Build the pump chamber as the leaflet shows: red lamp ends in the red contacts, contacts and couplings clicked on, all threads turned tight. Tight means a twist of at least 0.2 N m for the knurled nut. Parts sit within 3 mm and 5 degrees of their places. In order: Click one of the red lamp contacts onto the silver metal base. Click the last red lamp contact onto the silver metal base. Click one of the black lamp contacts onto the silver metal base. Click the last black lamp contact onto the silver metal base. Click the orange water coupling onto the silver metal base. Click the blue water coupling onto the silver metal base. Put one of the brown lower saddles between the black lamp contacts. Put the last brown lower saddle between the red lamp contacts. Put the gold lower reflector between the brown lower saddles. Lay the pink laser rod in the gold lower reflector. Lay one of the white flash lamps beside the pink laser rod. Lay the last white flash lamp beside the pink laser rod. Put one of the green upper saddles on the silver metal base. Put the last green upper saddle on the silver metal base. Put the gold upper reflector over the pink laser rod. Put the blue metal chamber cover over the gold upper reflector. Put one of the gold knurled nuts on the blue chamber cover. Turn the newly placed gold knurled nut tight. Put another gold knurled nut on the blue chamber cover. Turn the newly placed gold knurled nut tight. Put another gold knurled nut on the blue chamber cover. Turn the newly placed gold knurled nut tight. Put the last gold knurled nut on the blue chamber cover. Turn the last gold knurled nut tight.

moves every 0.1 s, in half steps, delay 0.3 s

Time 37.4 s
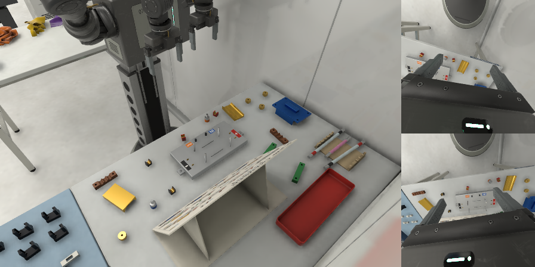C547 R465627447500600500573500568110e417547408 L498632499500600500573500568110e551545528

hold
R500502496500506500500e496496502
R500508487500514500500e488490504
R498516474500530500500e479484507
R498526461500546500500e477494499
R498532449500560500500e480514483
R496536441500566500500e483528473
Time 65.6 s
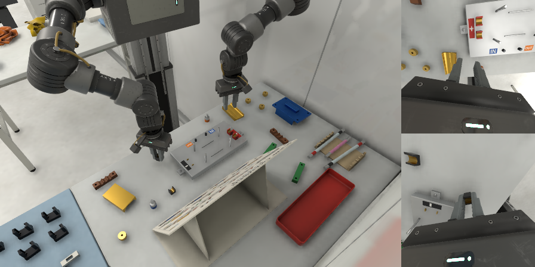C547 R457690396500600500402500521016e409584386 L523672444500600500406500466028e570576471

R560488503499436498500
R562490502498436501500
R559492501498438501500e567482524
R547498500500452500500e551488521
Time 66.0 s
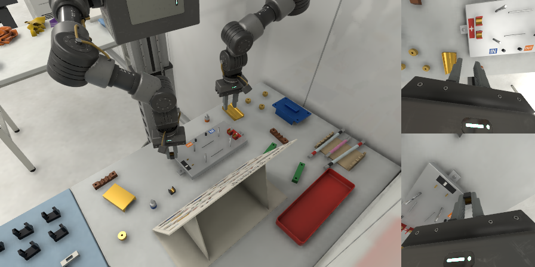C547 R470688396500600500403500475016e422581389 L523672444500600500406500466028e570576471

R534506500500464500500
R518514500499480498500
R504514500499492498500
R500508500
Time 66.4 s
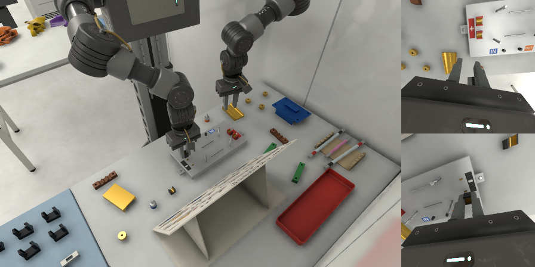C547 R481688396500600500419500441016e433579393 L523672444500600500406500466028e570576471

hold
hold
R498504501
R496512500
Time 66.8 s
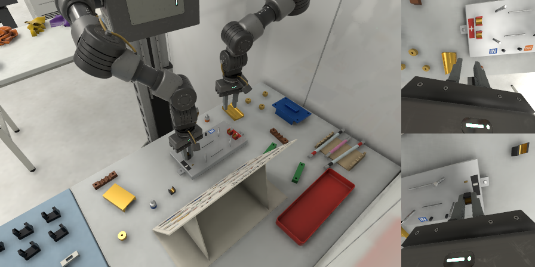C547 R481690396500600499422500438016e434580394 L523672444500600500406500466028e570576471

R496520500
R497524499
R498522501
R500516500
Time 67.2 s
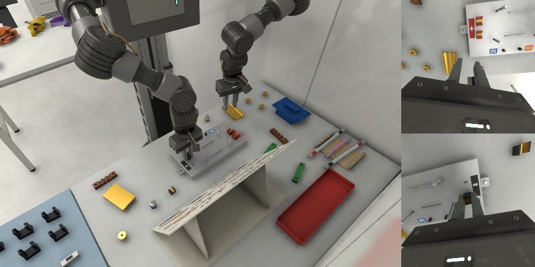C547 R481692396500600499422500438016e434582394 L523672444500600500406500466028e570576471

Re498522501
R500512500
R500504500
R501496502
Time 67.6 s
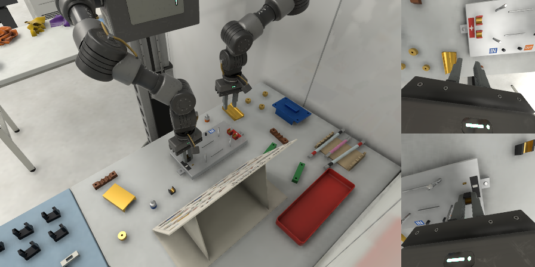C547 R481694396500600499422500438016e434584394 L523672445500600500406500466028e570576471

hold
R501494502
hold
hold
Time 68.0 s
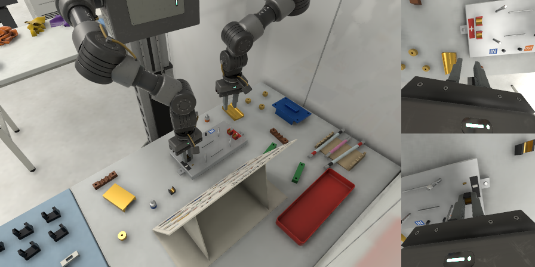C547 R481694396500600500422500438016e433585394 L523672444500600500406500466028e570576471

R501496502500500500512
R501498502
hold
hold
R497502499
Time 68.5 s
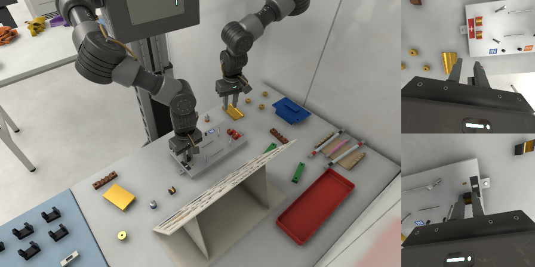C547 R481693396500600500421500438028e433584394 L523672444500600500406500466028e570576471

hold
hold
hold
R500490500
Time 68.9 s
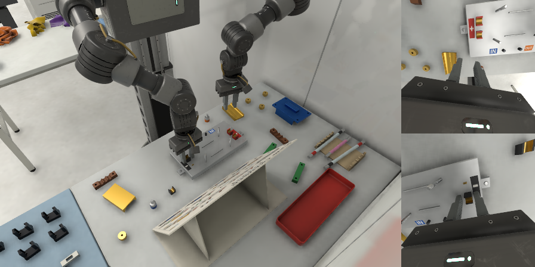C547 R481693396500600500422500438028e433585394 L523672444500600500406500466028e570576471

R499478498500502500500
R498462492500514500500
R494448485500528500500
R489442474500544500500
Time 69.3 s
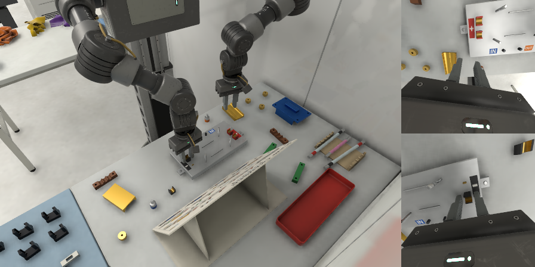C547 R481691396500600500421500438028e433583393 L523672444500600500406500466028e570576471

R485448467500556500506
R481458456500562500500
R480470448500566500500
R478484444502566499500
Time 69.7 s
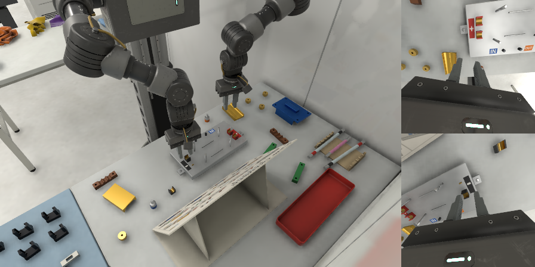C547 R479680391500600499406500465032e427577391 L523672444500600500406500466028e570576471

R476496440501564502500
R474510441501564502500
R477522447500566500500
R480536452500566500500
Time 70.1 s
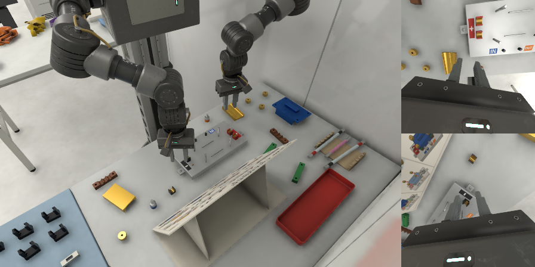C547 R474676379500600500401500513034e421577388 L523672444500600500406500466028e570576471

R483546459500562500500
R488552468498554501500
R491550478497542499500
R496538488499524498500
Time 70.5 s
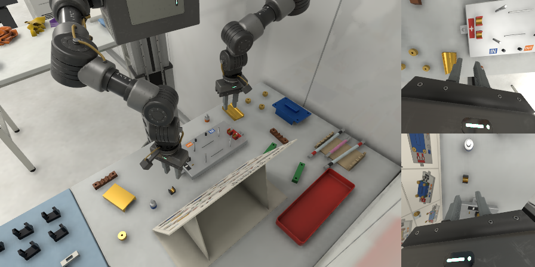C547 R469683369500600501418499558034e419585388 L523672444500600500406500466028e570576471

R497524495500510500500
hold
R500502500
hold
